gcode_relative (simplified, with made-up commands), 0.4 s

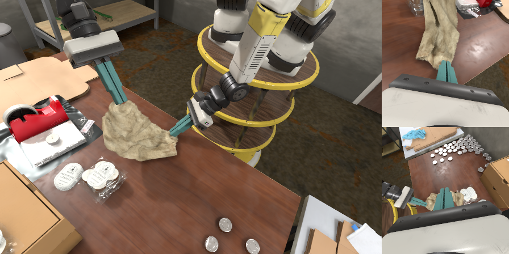R 749 -80 244, 11 66 -74, 99 -16 0, 1. L 590 -22 20, 52 -42 -74, -63 -78 0, 2. Camera 974 244 586, -59 -31 -75, -59 80 13

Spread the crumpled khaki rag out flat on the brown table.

T1 G91 G1 X0.0 Y0.0 Z0.0 A0.0 B0.0 C0.0 S0.6
T2 G91 G1 X11.5 Y19.0 Z48.5 A0.3 B-0.2 C-3.3 S3.3
